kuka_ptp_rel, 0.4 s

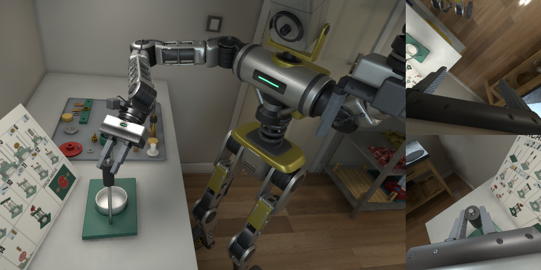R joints 77 43 -84 104 -135 46 46, 581 -90 250, 70 40 -59, 49 -87 0, 27. L joints -22 140 40 72 133 -108 16, 415 342 535, 0 0 -100, 0 100 0, 110. Torso joints 454. Base. Camera 813 385 739, -62 -53 -57, -72 67 17

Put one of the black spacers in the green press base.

R: PTP_REL {A1 -5.52, A2 -1.05, A3 -2.19, A4 -2.88, A5 -7.82, A6 -4.85, A7 3.41}
R: GRIP(20.1)
L: PTP_REL {A1 0.00, A2 -0.02, A3 0.00, A4 0.06, A5 -0.01, A6 0.03, A7 0.03}
